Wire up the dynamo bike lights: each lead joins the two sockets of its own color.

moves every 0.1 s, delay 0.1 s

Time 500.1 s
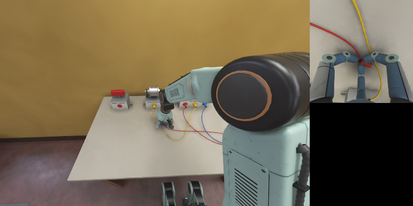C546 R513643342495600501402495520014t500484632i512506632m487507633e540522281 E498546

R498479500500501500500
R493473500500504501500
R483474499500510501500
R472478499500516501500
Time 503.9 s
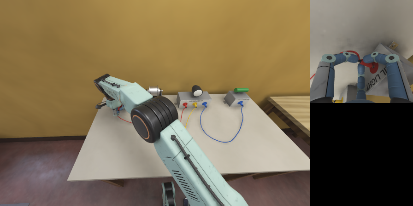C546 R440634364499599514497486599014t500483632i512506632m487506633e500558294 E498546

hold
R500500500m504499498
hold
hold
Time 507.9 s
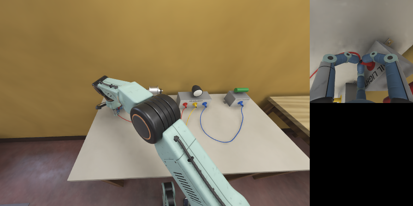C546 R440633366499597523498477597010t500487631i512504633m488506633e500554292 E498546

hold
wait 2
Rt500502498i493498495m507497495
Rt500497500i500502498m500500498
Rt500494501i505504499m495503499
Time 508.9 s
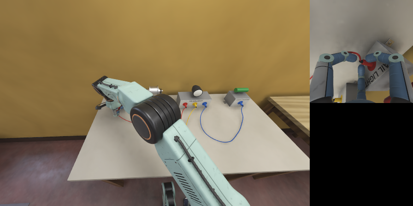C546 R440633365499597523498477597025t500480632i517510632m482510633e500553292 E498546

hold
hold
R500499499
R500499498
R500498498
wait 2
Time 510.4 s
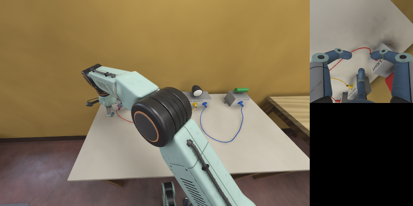C546 R440613348499600509498491600050t500467634i528516634m472517633e505541285 E498546

R501477466492500499500
R501483474494500500500
R501490482496500500500
R501494490
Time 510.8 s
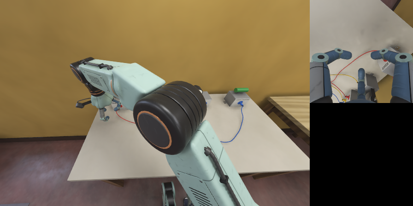C546 R441606336500600502498498600050t500467634i528516634m472517633e507535280 E498546

R500498496498500500500
hold
R500500500
hold
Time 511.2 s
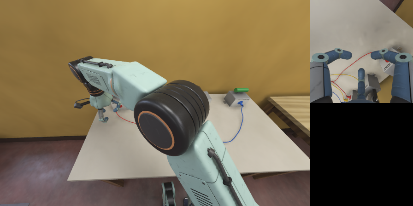C546 R441605335500600500498500600050t500467634i528516634m472517633e507535280 E498546

hold
hold
hold
hold
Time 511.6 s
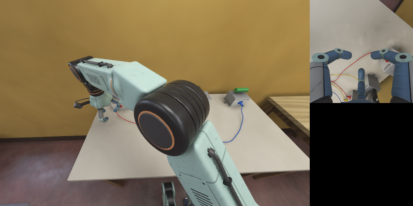C546 R441605335500600500498500600050t500467634i528516634m472517633e507535280 E498546

hold
hold
hold
hold
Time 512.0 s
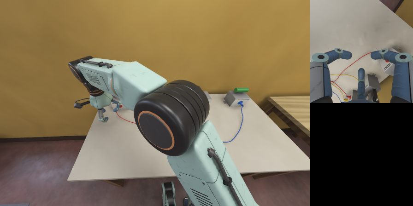C546 R441605335500600500498500600050t500467634i528516634m472517633e507535280 E498546

done
